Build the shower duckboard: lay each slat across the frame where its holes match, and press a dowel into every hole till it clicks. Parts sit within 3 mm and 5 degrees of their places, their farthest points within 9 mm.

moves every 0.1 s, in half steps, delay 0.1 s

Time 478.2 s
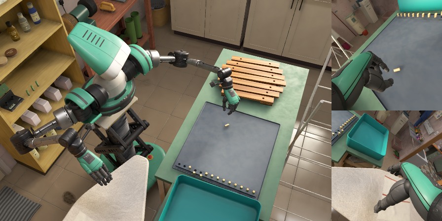C551 R405799408501600500580499440096t515488623i521606624m504606625r488607622l472604602e312789444 L561845522477596486444499583011t515471624i515435625m506456574r490460566l479461560e499817604

L511514480482520529500
L508516479483518528500
L507516481484516524500
L503522489490510516500
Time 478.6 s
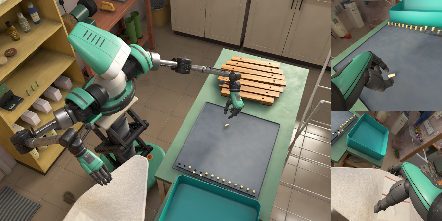C551 R405799408501600500580499440096t515488623i521606624m504606625r488607622l472604602e312789444 L562848518456587479456500590011t515471624i515435625m506456574r490460566l479461560e502818590

L500524494494506508500
L499516498
hold
hold
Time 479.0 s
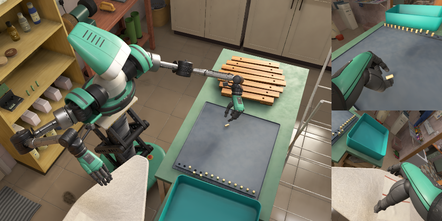C551 R405799408501600500580499440096t515488623i521606624m504606625r488607622l472604602e312789444 L562851517453585478459501591011t515471624i515435625m506456574r490460566l479461560e503819587

L500500500
L502504499
L505516494501498502500
L507530488
L509540487502498499500
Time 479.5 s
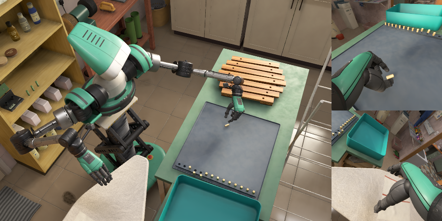C551 R405799408501600500580499440096t515488623i521606624m504606625r488607622l472604602e312789444 L563855515452585478458500591011t515471624i515435625m506456574r490460566l479461560e503819585

L509540487
L506530492
L501520498500498500500
L501516502
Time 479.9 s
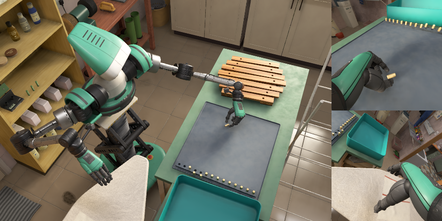C551 R405799407501600500580500440096t515488623i521606624m504606625r488607622l472604602e312789444 L564862514452585478457499590011t515471624i515435625m506456574r490460566l479461560e503820581

L501514502
L500510500
hold
Lt498501500
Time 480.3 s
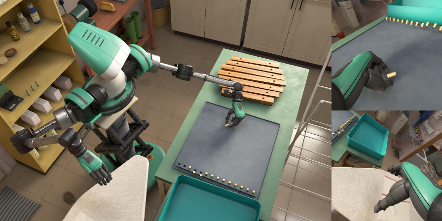C551 R405799408501600500580499440096t515488623i521606624m504606625r488607622l472604602e312789444 L564862514453585478457500590011t516472624i516435625m506456574r490460566l479461560e503820581

Li499499500
L498508501t498497500i499502500
L498506501t499496500i500504500
L498504501i500505500
L500502500t499495500i501506500
Li501505500
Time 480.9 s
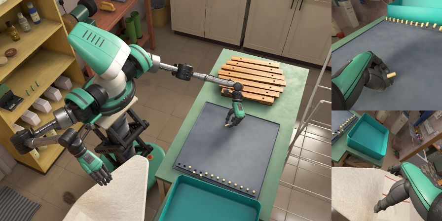C551 R405799408501600500580499440096t515488623i521606624m504606625r488607622l472604602e312789444 L564862514453585478457500590005t516468624i516440626m506456574r490460566l479461560e503820581

Lt499496500
Lt499498499i500503499
Lt499496499i500505499m500500498r500500498l500500498
L500500500m500500497r500500497
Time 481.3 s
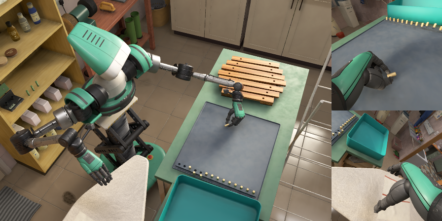C551 R405799408501600500580499440096t515488623i521606624m504606625r488607622l472604602e312789444 L564862514453585478457499590001t516466624i516443625m506456574r490460565l478461559e503820581

L500492500t499496499m500500497l501500497
L501480502t499495499m500500497r500500497l501499498
L501458502t500495499i501504499m500500497r500499498l501499498
L500444500
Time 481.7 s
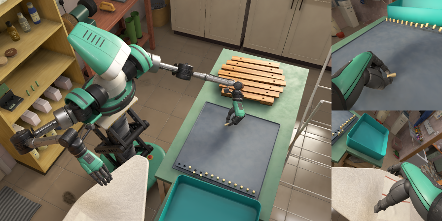C551 R405799408501600500580500440096t515488623i521606624m504606625r488607622l472604602e312789444 L564858514453585478457499590000t515465624i516444626m506456570r490459562l479460556e503819582

L498444499
L498456501t501496499
L501476502t501497499i500503499
Lt501498499m500500501
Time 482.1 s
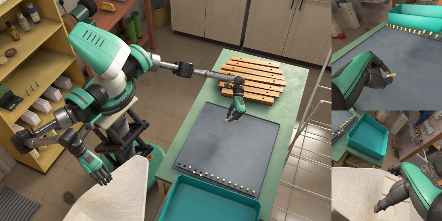C551 R405799408501600500580499440096t515488623i521606624m504606625r488607622l472604602e312789444 L564849514453585478457499590000t516465624i516444626m506456569r490459561l479460555e504817583

Li500502499r500500501l500500501
L499498498
L500498500t501495499i501504499
L499498502503500495500
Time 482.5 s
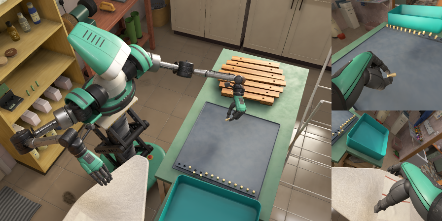C551 R405799408501600500580499440096t515488623i521606624m504606625r488607622l472604602e312789444 L564849514453585478457499590001t516465624i516444626m506456570r490459562l479460556e504817583

L500498506507498488500m500500499r500500499l500500499
L499494511513496479500t500496499
L498494513515496474500i500505498e493498546
L496492514517496472500
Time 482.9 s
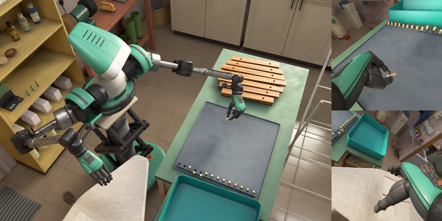C551 R405799408501600500580500440096t515488623i521606624m504606625r488607622l472604602e312789444 L564848516465592484455498589000t516465624i516444626m506456569r490459561l478460555e503818590

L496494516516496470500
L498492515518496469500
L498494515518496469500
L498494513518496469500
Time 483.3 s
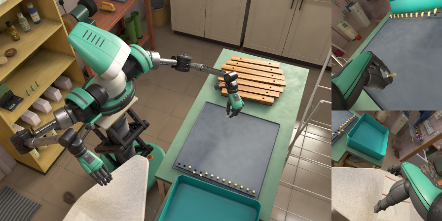C551 R405799408501600500580500440096t515488623i521606624m504606625r488607622l472604602e312789444 L565848520487599496452497587000t516465624i516444625m506456569r490459561l478460555e501816599

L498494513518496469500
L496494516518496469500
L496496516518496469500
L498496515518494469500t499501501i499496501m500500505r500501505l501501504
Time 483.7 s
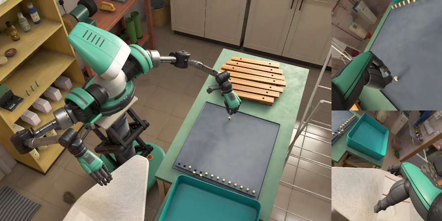C551 R405799408501600500580500440096t515488623i521606624m504606625r488607622l472604602e312789444 L565846523509599509448497586000t516462623i517448624m506456569r490459561l478460555e499814605

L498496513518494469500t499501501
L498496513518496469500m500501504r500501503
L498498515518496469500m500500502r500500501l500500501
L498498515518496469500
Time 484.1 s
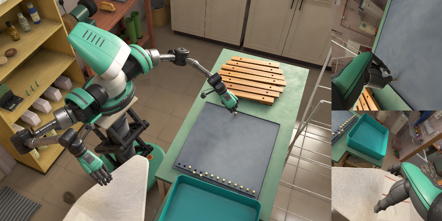C551 R405799408501600500580500440096t515488623i521606624m504606625r488607622l472604602e312789444 L566846527531593522445499583000t515463624i516444625m506457574r490460566l479461559e498813609

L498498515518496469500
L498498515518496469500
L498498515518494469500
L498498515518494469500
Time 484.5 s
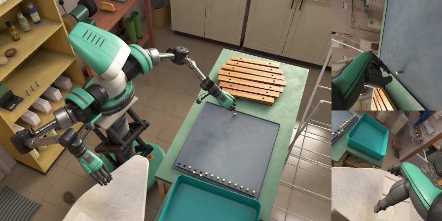C551 R405799408501600500580499440096t515488623i521606624m504606625r488607622l472604602e312789444 L566845530549580534442501581000t515463624i516443625m506456575r490460566l479461559e497813611

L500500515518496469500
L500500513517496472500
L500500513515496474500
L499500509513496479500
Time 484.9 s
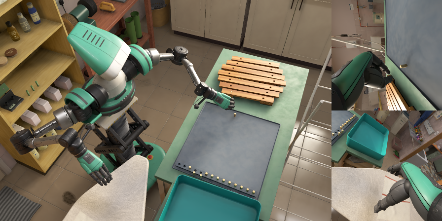C551 R405799408501600500580499440096t515488623i521606624m504606625r488607622l472604602e312789444 L567844533563564544440504580000t515463624i516443625m506456575r490460566l479461559e496815612

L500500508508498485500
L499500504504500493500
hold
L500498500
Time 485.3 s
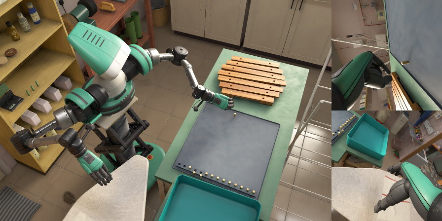C551 R405799408501600500580499440096t515488623i521606624m504606625r488607622l472604602e312789444 L567844535567557547440505580000t515463624i516443625m506456575r490460566l479461559e495815612

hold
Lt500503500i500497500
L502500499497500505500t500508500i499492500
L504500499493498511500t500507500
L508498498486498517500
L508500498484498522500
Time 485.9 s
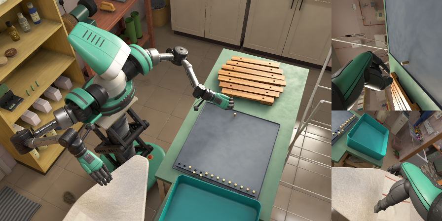C551 R405799408501600500580499440096t515488623i521606624m504606625r488607622l472604602e312789444 L567844534563562546439504579008t515470624i515437625m506456575r490460566l479461559e496815612

L510502499481498527500
L511502496479500527500
L514500498477498528500
L512500498478498530500
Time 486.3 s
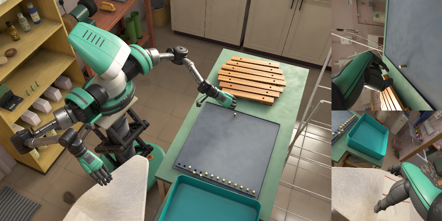C551 R405799408501600500580499440096t515488623i521606624m504606625r488607622l472604602e312789444 L569845533550579536437504578009t515470624i515436625m506456575r490460566l479461559e496813612

L511502496478498530500e506490498
L511502496478498530500
L512502498478498530500
L514502498477500528500
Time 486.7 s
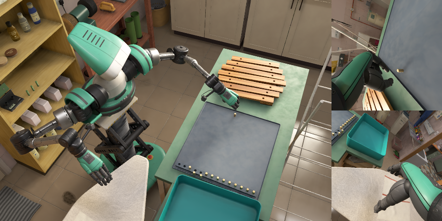C551 R405799408501600500580499440096t515488623i521606624m504606625r488607622l472604602e312789443 L571846532530593523435502576009t515470624i515436625m506456575r490460566l479461559e497812611

L515504500477498528500
L512504498477498528500
L510504497479498527500
L510506499484498522500
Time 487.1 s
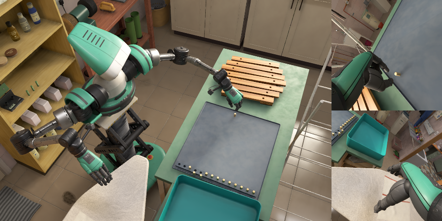C551 R405799408501600500580499440096t515488623i521606624m504606625r488607622l472604602e312789443 L572847531510599507434501575009t515470624i515436625m506456575r490460566l479461559e498813609

L508512500488500514500
L504518499494500508500
L500514500
hold
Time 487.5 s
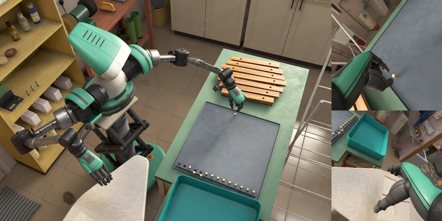C551 R405799408501600500580499440096t515488623i521606624m504606625r488607622l472604602e312789443 L573850531500600500434500575009t515470624i515436625m506456575r490460566l479461559e498815607

L501500502500500500500
hold
L500498500
hold
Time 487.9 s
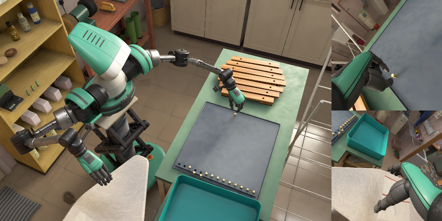C551 R405799408501600500580499440096t515488623i521606624m504606625r488607622l472604602e312789443 L573850531500600500434500575009t515470624i515436625m506456575r490460566l479461559e498815607

hold
hold
L498500499
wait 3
L502502499498500507500
